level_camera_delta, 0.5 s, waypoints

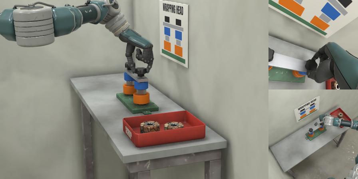R 12 319 1416, 0 100 -1, 100 0 -1, 16, tips 14 25 124, 15 68 125, 7 45 63, -10 43 55, -22 42 51. Base. Camera 455, -1 26 96, 100 3 0

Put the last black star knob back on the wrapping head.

R499500501500500500514t500491500i501510500m500500506r500499504l500499503 B500500500
